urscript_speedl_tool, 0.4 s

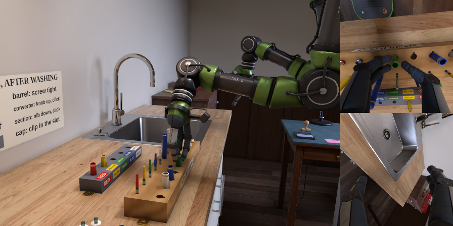R 259 164 1352, -56 70 44, -54 -72 44, 126, tips 0 -75 146, 12 74 147, -12 74 147. L 29 281 795, 0 100 0, -41 0 -91, 20, tips 0 19 145, 12 -18 147, -12 -18 147. Base. Camera 365, 0 20 98, 100 -2 0

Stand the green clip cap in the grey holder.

speedl(in_tool([0.000, 0.000, 0.000, 0.00, 0.00, 0.00]), a=5) # right
rq_move(0) # right
set_thumb([0.000, 0.000, 0.000]) # right
set_index([0.000, 0.000, 0.000]) # right
set_middle([0.000, 0.000, 0.000]) # right
speedl(in_tool([0.000, -0.001, 0.002, 0.00, 0.00, 0.00]), a=5) # left
rq_move(213) # left
set_thumb([0.000, 0.000, 0.000]) # left
set_index([0.000, 0.000, 0.000]) # left
set_middle([0.000, 0.000, 0.000]) # left
set_base([0.000, 0.000, 0.000])
